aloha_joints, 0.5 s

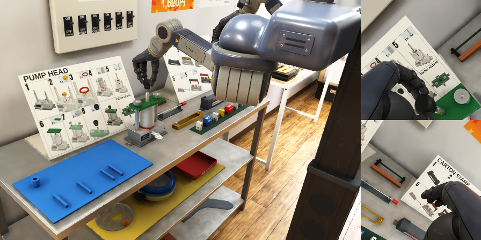R joints 75 78 -51 109 73 -96 22, 446 -353 351, 0 0 -100, 100 0 0, 96, tips 15 -12 123, 21 106 124, 4 106 125, -13 107 122, -28 104 102. L joints -66 72 66 78 -60 -71 -10, 574 -40 231, 0 1 -100, -100 9 0, 26, tips 15 -26 124, 24 -67 126, 6 -68 125, -10 -42 56, -22 -42 51. Torso joints 627. Base. Camera -182 752 643, 53 -71 -46, -78 -63 7
[-1.147, 1.251, 1.157, 1.363, -1.047, -1.245, -0.174, 0.27, 0.015, -0.026, 0.124, 0.024, -0.067, 0.126, 0.006, -0.068, 0.125, -0.010, -0.042, 0.056, -0.022, -0.042, 0.051, 1.313, 1.362, -0.898, 1.895, 1.270, -1.682, 0.385, 1.00, 0.015, -0.012, 0.123, 0.021, 0.106, 0.124, 0.004, 0.106, 0.125, -0.013, 0.107, 0.122, -0.028, 0.104, 0.102, 0.627, 0.000, 0.000, 0.000]

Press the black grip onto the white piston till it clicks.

[-1.154, 1.226, 1.168, 1.371, -1.028, -1.229, -0.173, 0.11, 0.019, -0.053, 0.115, 0.022, -0.052, 0.121, 0.005, -0.055, 0.120, -0.011, -0.043, 0.056, -0.022, -0.042, 0.051, 1.313, 1.362, -0.898, 1.895, 1.270, -1.682, 0.385, 1.00, 0.015, -0.012, 0.123, 0.021, 0.106, 0.124, 0.004, 0.106, 0.125, -0.013, 0.107, 0.122, -0.028, 0.104, 0.102, 0.627, 0.000, 0.000, 0.000]
